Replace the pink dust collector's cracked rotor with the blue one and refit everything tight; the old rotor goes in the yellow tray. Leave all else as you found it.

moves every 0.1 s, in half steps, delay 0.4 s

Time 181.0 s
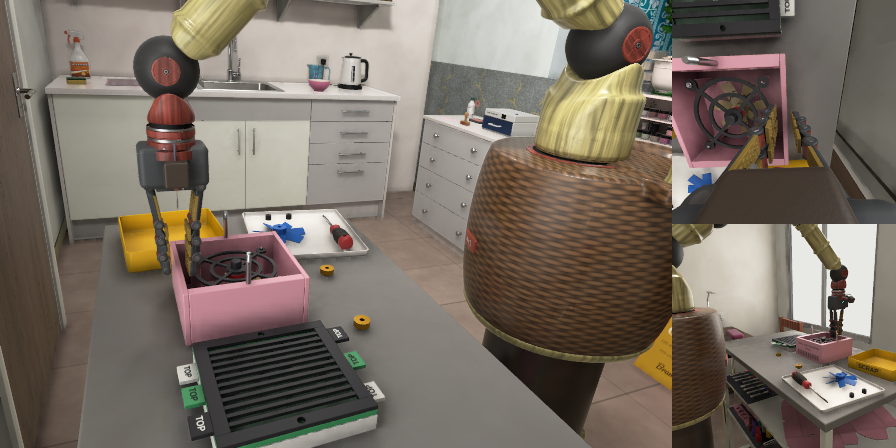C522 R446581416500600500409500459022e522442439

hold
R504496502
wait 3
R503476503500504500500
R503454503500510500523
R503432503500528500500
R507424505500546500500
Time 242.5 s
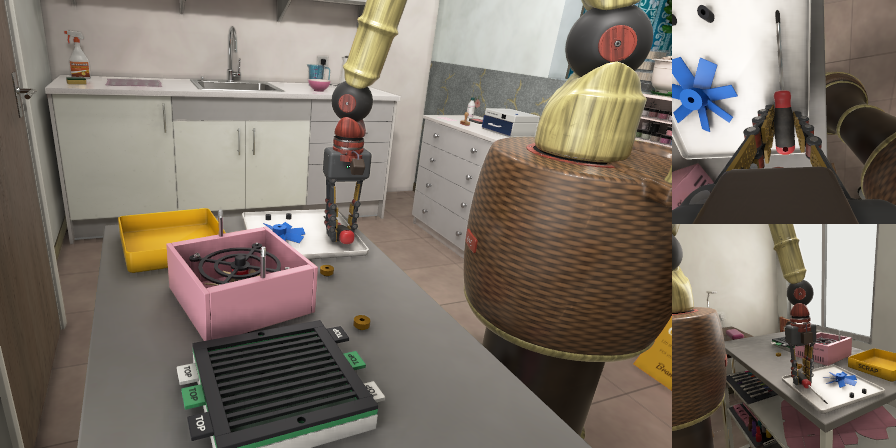C522 R510598496500600500596500528030e548431486

hold
R502496501
hold
hold
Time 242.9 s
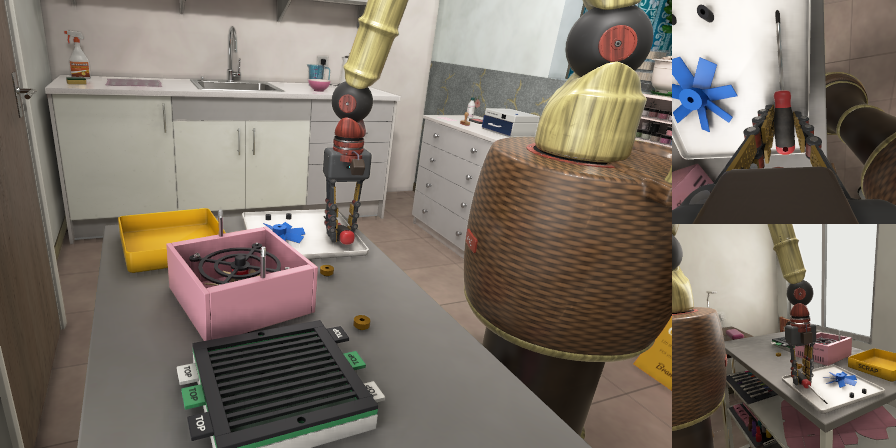C522 R510598496500600500596500528030e548431486

hold
hold
hold
R501498498
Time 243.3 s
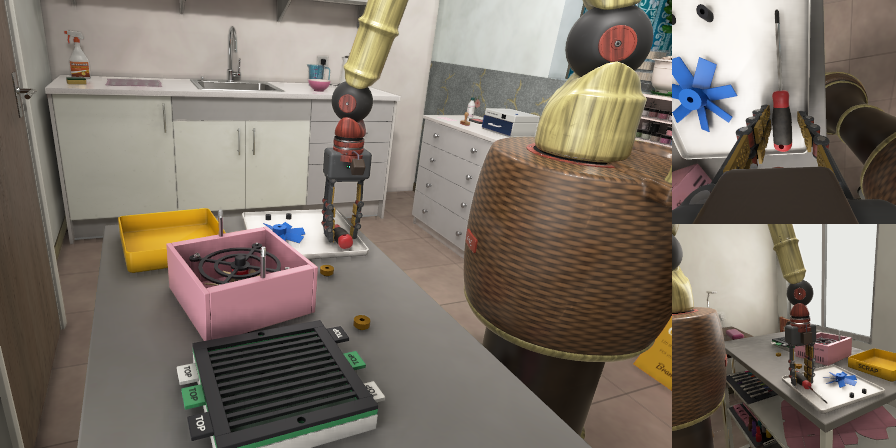C522 R510598496500600500596500528044e548431486

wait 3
R502478501
R502458501499498502483
R502436501499482502500
R505422498498464499500
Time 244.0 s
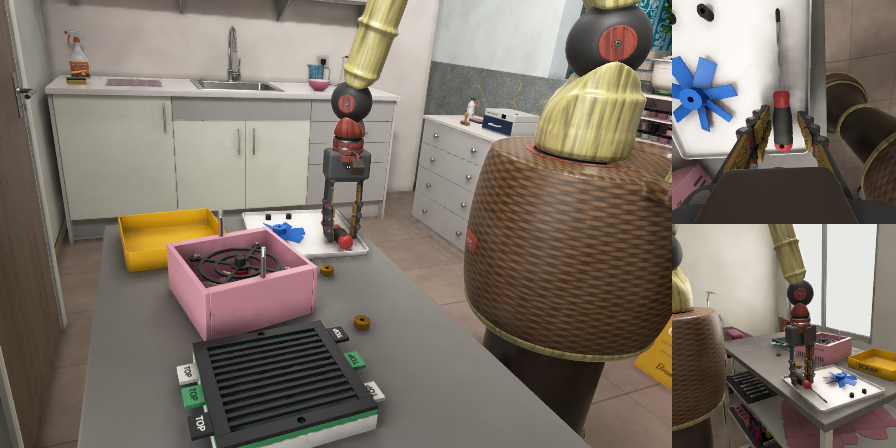C522 R510598495500600500596500528044e548432486

R500408496501448498500
R495404491501436498500
R489412480501430498500
R479426467498430499500
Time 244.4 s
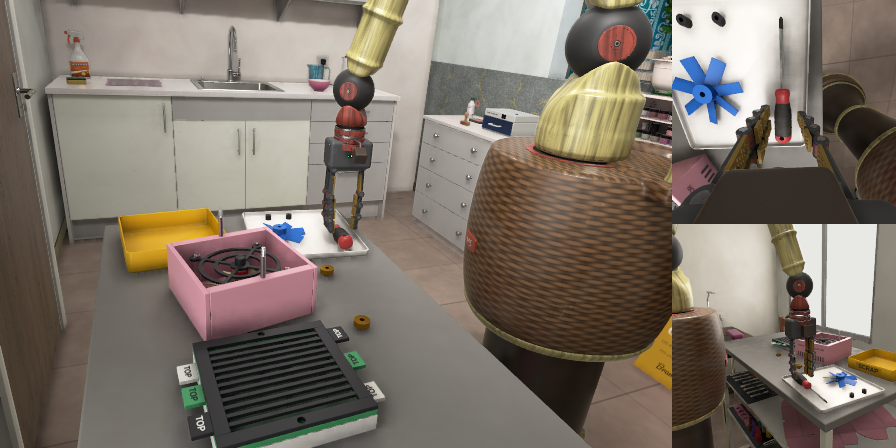C522 R510590496499600500594501533043e553426485

R468446452498430499500
R459464438501430498500
R451482424501430498500
R446492415498432499500
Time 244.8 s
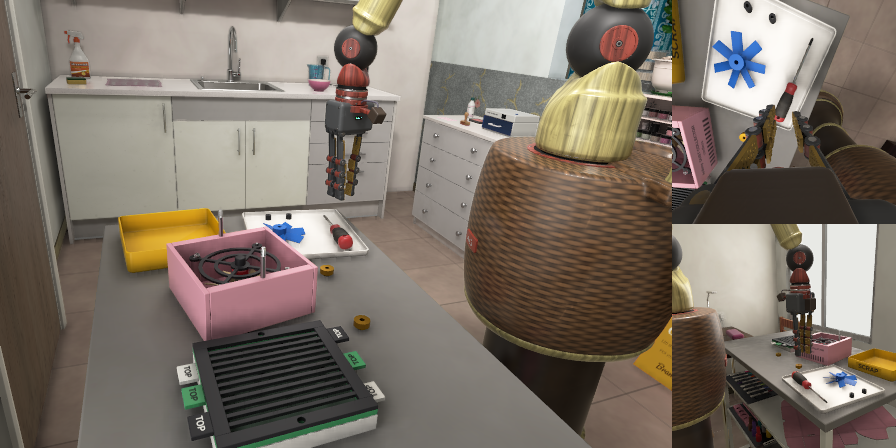C522 R509571493499600500571500571027e564413480

R443496412497434501500
R445496413499434502500
R447498413499434502500
R445498413497434501500
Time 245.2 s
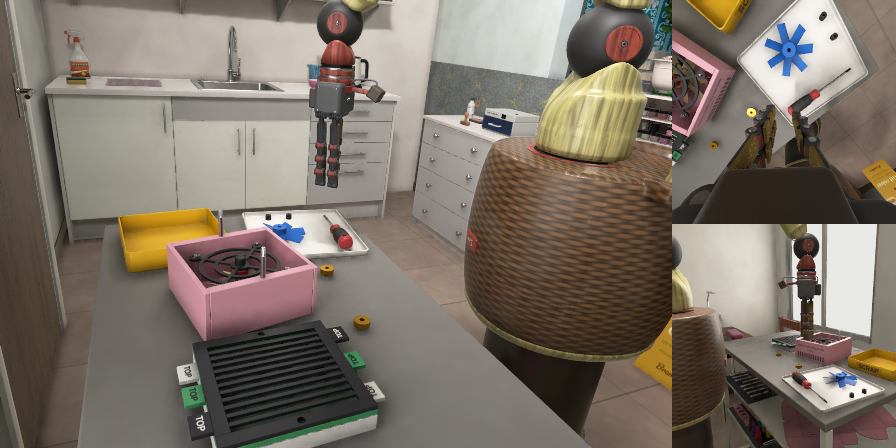C522 R500563480501600501525499597027e564411473

R444498414497434501500
R444498416497434501500
R444496416497434501500
R449498419497436501500
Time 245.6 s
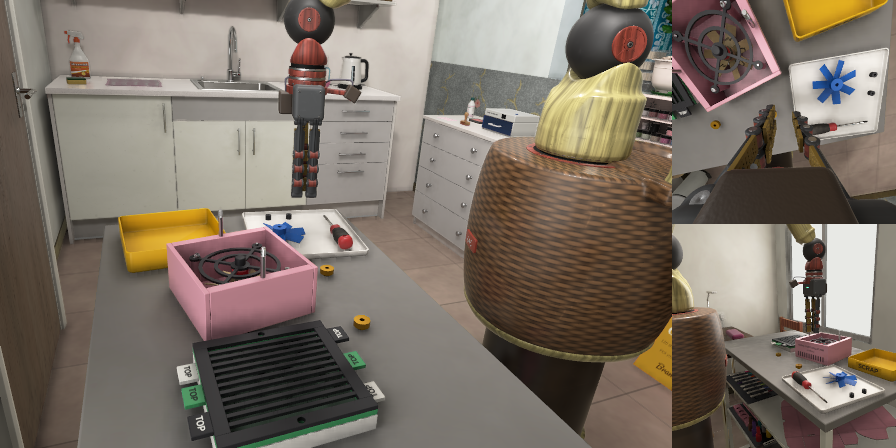C522 R488562461501600501476499597027e557414464

R456502432497444501500
R467512448497450501500
R479528467497452501500
R490542483499456502500
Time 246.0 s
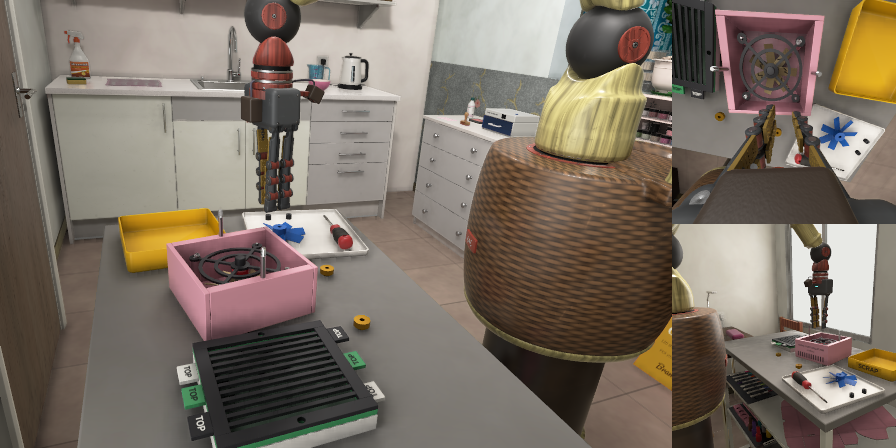C522 R476563441501600501432500573027e549419455

R496546494499462502500
R500540500499470502500
R503524503499484502500
hold
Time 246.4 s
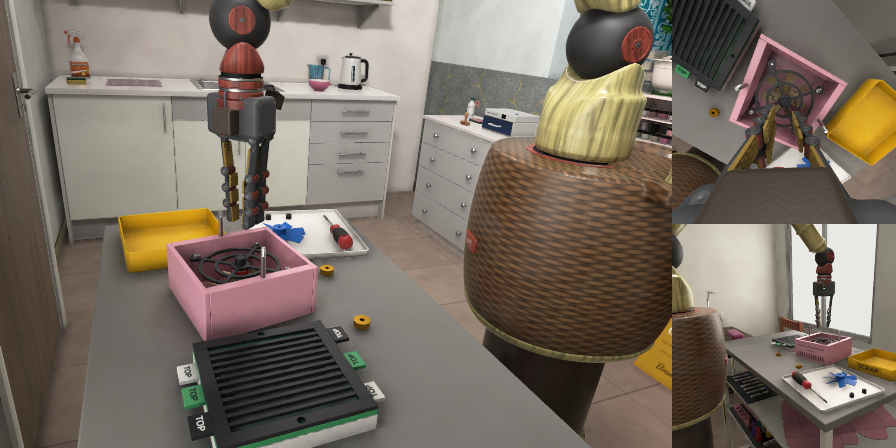C522 R468566428501600501408501540027e543426448

hold
R504496502
hold
hold
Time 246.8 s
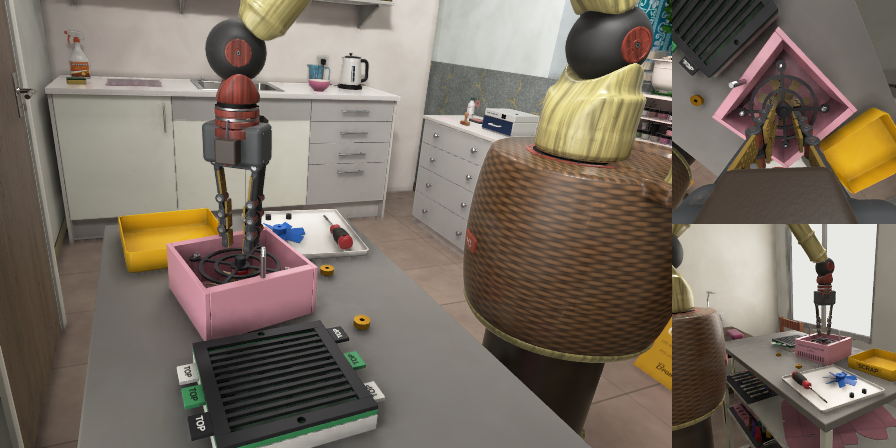C522 R467575427501600501402501519027e539431447

R501496503
R500496504
hold
hold
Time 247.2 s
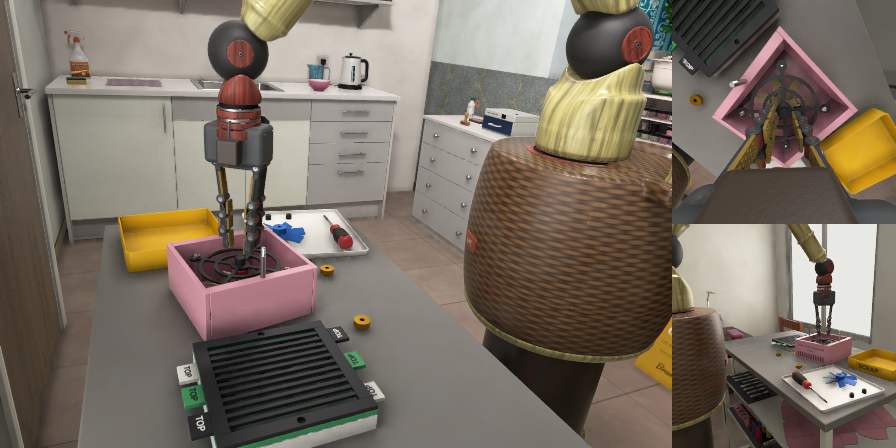C522 R467575427500600501402500519027e539431447

hold
R504510502498498499500
R504524502
R501532503
R499526502
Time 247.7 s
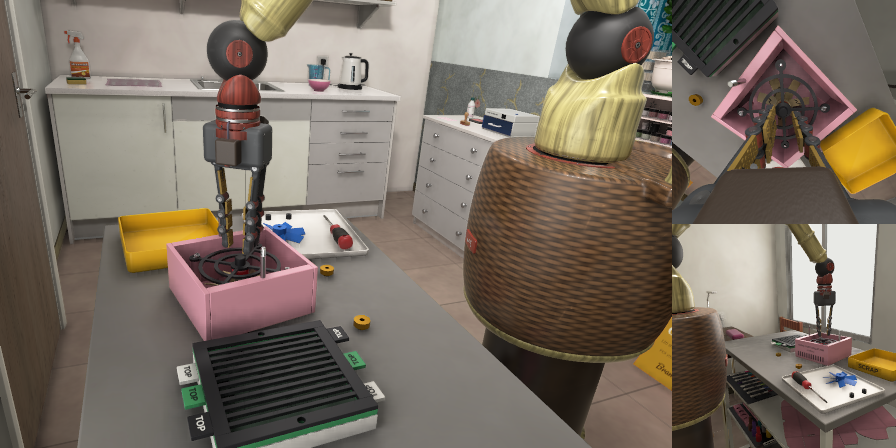C522 R467575428500600501402500519027e539431447

R504514502
Re512524503
Re514522502
R503494503499500502484
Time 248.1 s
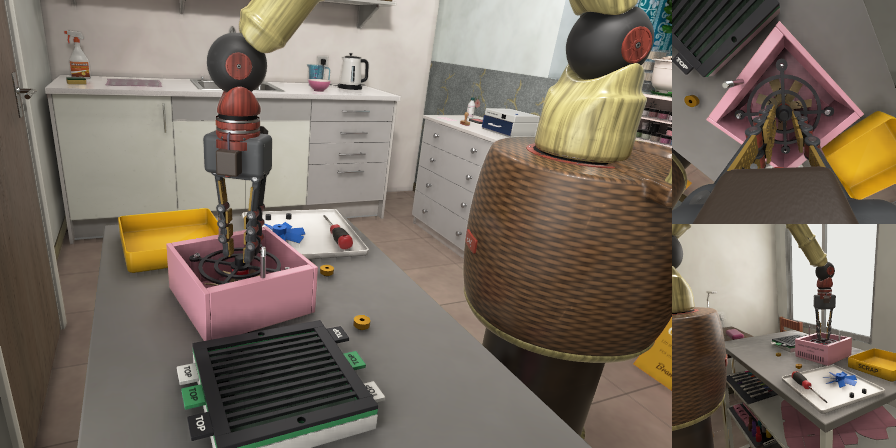C522 R467580427501600500402501518027e537434447

hold
R501498503
hold
hold
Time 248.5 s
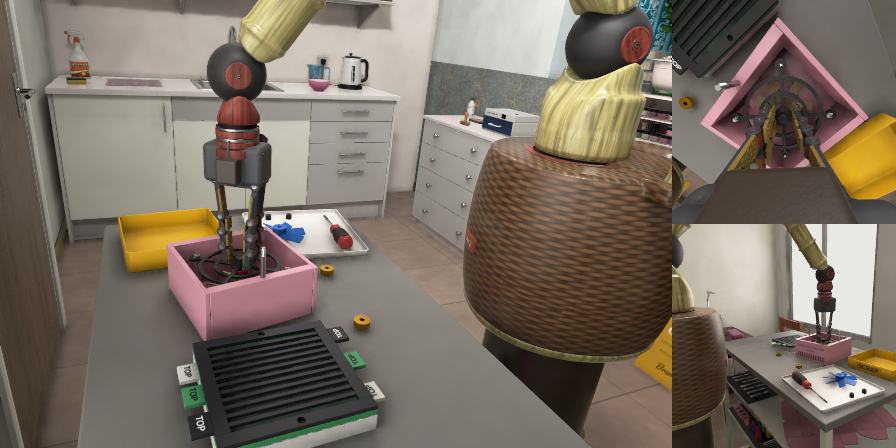C522 R467582427501600500402501518027e538437447

hold
hold
hold
R502496501500500500494
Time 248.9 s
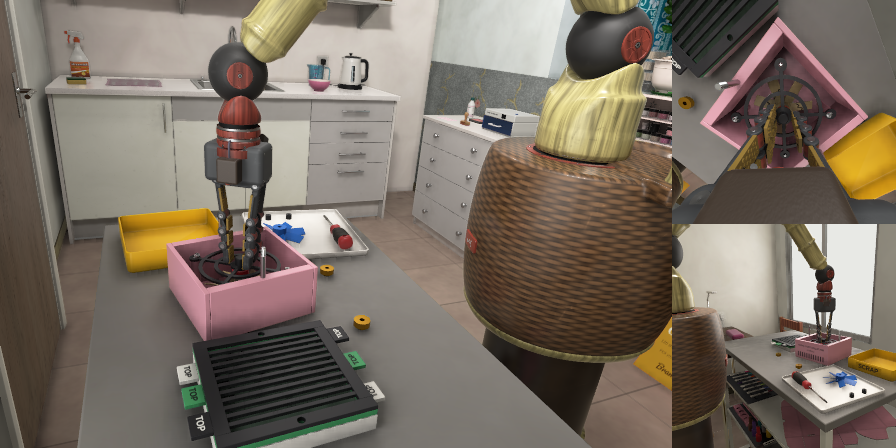C522 R467582428500600500402500518022e538437447

hold
hold
hold
hold
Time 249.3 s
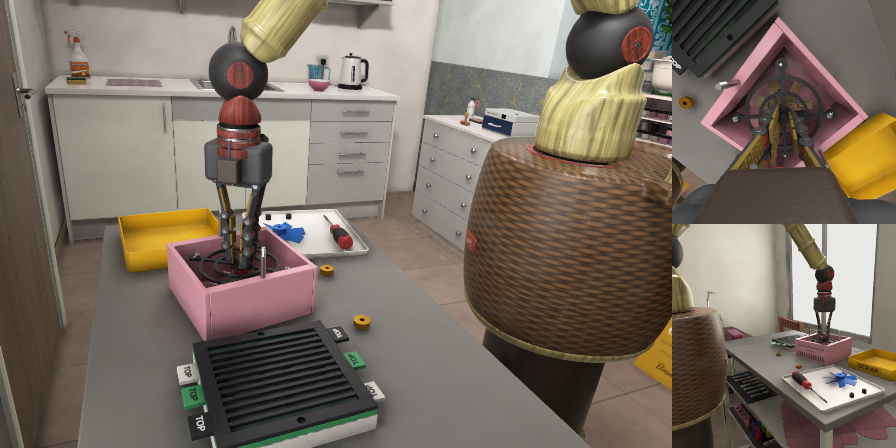C522 R467582428500600500402500518015e538437447

hold
hold
R503494503
R503492503
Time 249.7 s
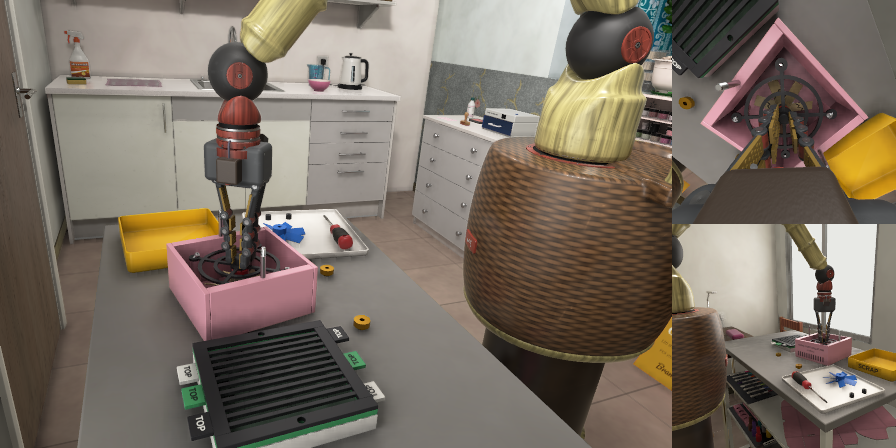C522 R467582427500600500402500518015e538437447

R503488503
R502486501
R502486501
R502488501
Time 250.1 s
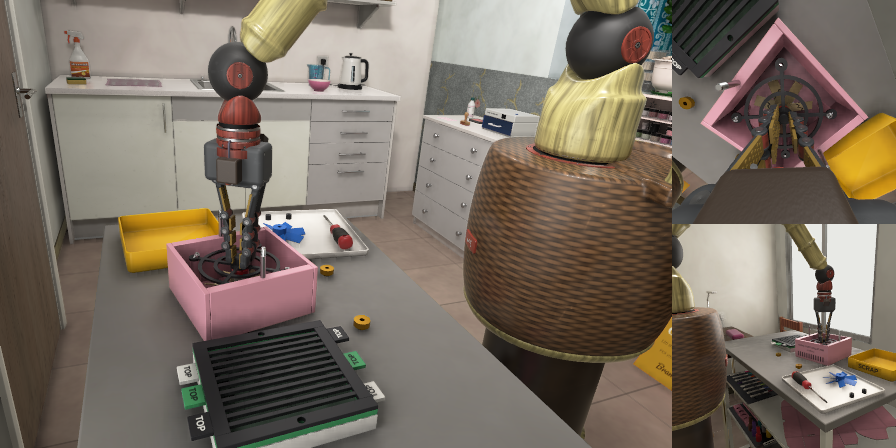C522 R467582427500600500402500518015e538437447

R501490503
R501492503
hold
hold
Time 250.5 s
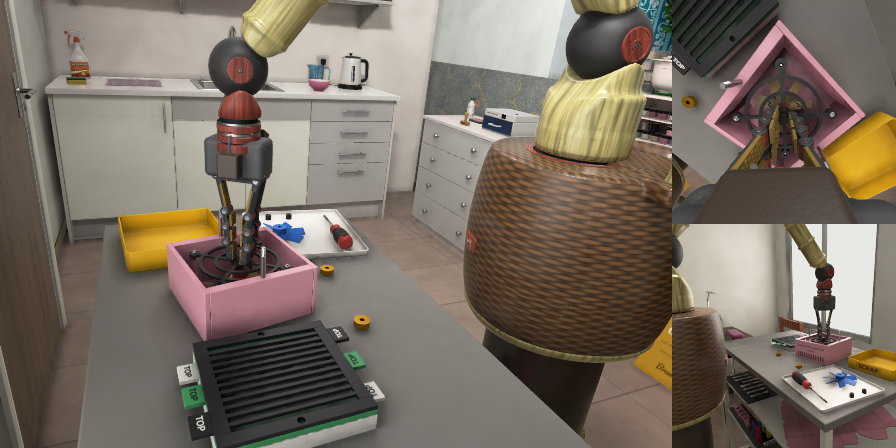C522 R467580427500600500402500518015e539436447

R502482501
R502464501500502500500
R501440503
R506428502500504500500
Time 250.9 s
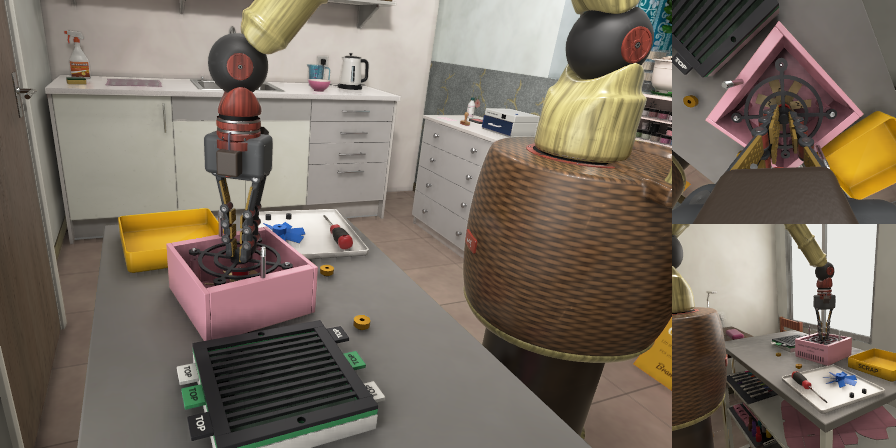C522 R467579428500600500402500518015e539435447

R504428500
R509442495501504498500
R515462480
R525476465500502500500
